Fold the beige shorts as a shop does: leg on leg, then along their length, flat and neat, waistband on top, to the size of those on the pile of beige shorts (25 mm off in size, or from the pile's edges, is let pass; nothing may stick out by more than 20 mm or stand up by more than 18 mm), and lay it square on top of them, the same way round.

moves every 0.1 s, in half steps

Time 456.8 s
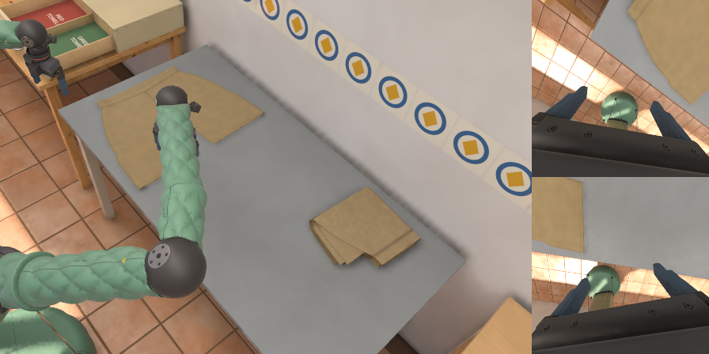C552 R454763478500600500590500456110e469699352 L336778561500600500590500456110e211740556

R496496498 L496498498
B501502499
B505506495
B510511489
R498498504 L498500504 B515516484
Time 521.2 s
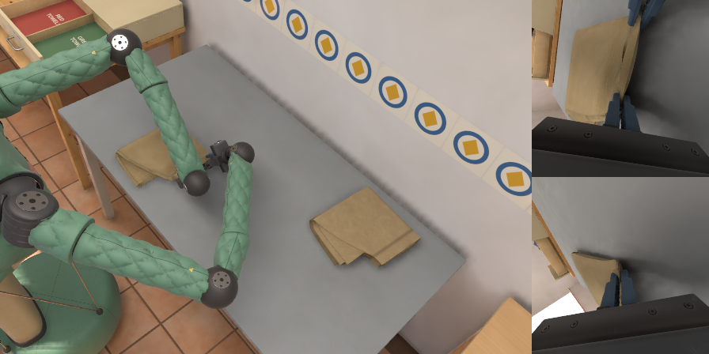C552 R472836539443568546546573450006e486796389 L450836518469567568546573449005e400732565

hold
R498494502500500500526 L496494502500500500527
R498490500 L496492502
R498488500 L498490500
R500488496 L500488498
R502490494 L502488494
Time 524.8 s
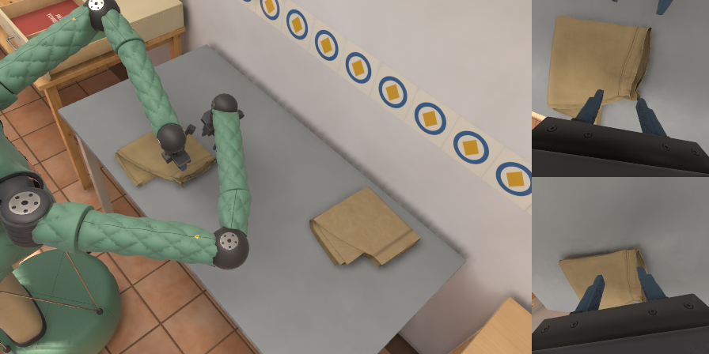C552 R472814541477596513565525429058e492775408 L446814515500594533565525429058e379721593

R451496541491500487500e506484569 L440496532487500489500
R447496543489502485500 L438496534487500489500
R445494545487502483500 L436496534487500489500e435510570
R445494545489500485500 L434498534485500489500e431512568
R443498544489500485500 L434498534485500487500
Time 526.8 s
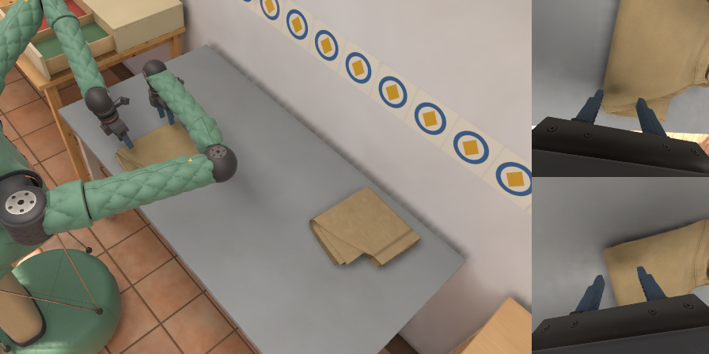C552 R429826576514598485566479428058e483766474 L396826543529596499566479428058e311741643

R500498498
hold
R500498498
R502498494 L500498498
R505498492
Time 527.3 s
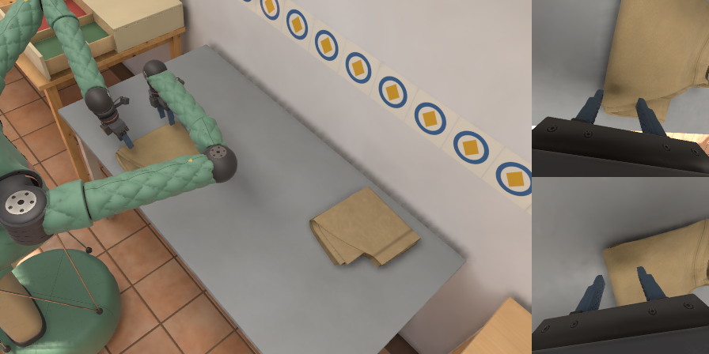C552 R430827576514598485566479428058e483767474 L395826544529596499566479428058e311741644

L500498498
R500498498
hold
hold
R498504498 L498506498
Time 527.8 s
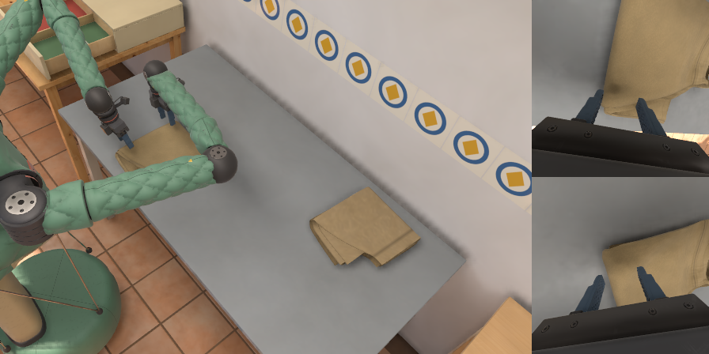C552 R430827576514598485566479428058e483767474 L396827544529596499566479428058e311741644

R498514498502500502500 L496516500502500500500
R498524498 L496524502
R500526498 L498526502502500502500
R498528500502500500500 L498526500e510516499
R498526498 L498526498
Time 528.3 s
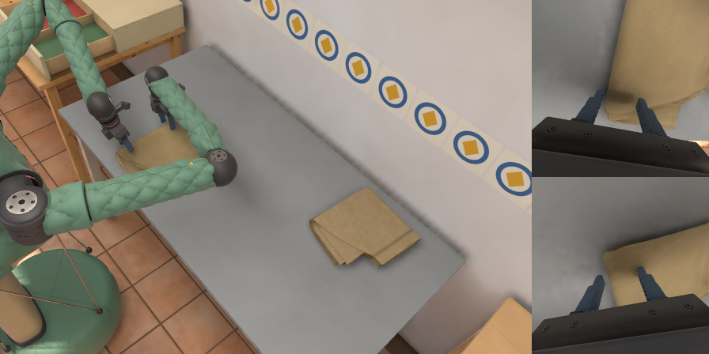C552 R429834576513598486566481427058e483771474 L395834545528596500566481427058e312745644

R498522496 L498522498
R500518498 L500518498
R500516498 L500514498
R500512498 L498510496
R500506498 L498504496
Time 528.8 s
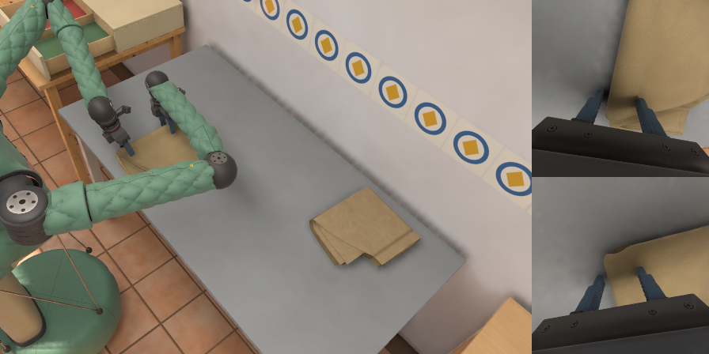C552 R429839576513598486566481427057e483774474 L395838545528596500566481427058e313748644

hold
hold
R500502496500500500497 L500502496500500500497
L502500496
R502502494 L502500494
R502502494498500500497 L502500494498500498497
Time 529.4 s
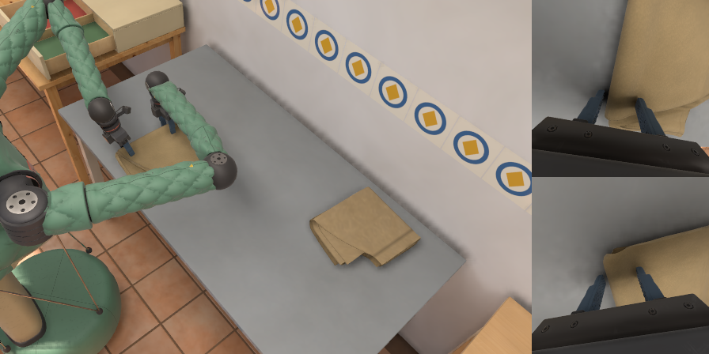C552 R429839576512598486566482427055e483774473 L395838545527596500566481427055e314748644

L502500494
R502502494498500498497 L502500494498500498497
hold
R504502494498500498497 L502500494498500500497
R505500492
